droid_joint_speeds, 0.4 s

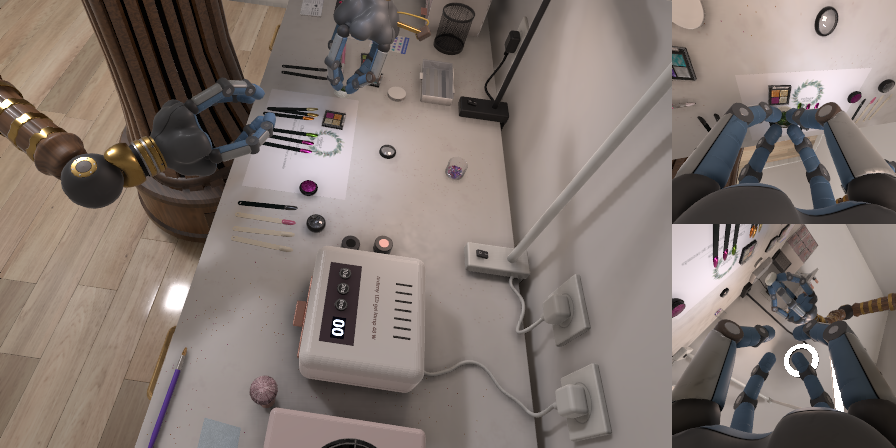R joints 69 36 -91 81 129 -73 -98, 613 -94 917, 0 100 0, 0 0 100, 43, tips 0 -31 179, 31 0 179, 0 31 178, -32 0 179. L joints 47 87 -122 111 84 -45 -116, 582 137 854, 0 -32 -95, 100 2 -1, 16, tips 0 18 177, 19 0 178, -1 -18 177, -20 0 178. Torso joints 392. Camera 1131 -360 1442, -40 38 -84, 61 79 7

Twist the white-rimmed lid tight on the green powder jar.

[0.00, 0.00, 0.00, -0.01, 0.00, 0.00, -0.01, 0.78, 0.000, 0.000, 0.000, 0.000, 0.000, 0.000, 0.000, 0.000, 0.000, 0.000, 0.000, 0.000, 0.21, -0.22, 0.13, -0.10, 0.35, 0.13, 0.01, 0.99, 0.000, 0.000, 0.000, 0.000, 0.000, 0.000, 0.000, 0.000, 0.000, 0.000, 0.000, 0.000, 0.005]
